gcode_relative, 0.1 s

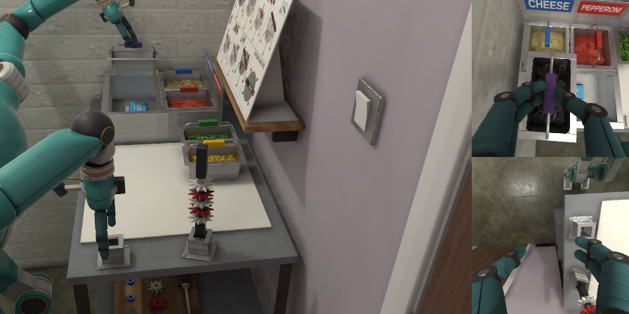R 364 -328 990, 0 0 -100, 0 100 0, 77, tips 0 -47 146, 12 46 147, -12 46 147. L 436 560 1094, 47 -2 -88, -1 -100 2, 10, tips 0 13 145, 12 -14 146, -12 -14 146. Base. Camera 438 -1108 1631, 19 84 -51, 98 -19 5

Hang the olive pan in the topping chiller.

T1 G91 G1 X0.0 Y0.0 Z0.0 A0.0 B0.0 C0.0 S76.5
T2 G91 G1 X-3.3 Y9.5 Z-5.7 A0.0 B0.0 C0.0 S0.0
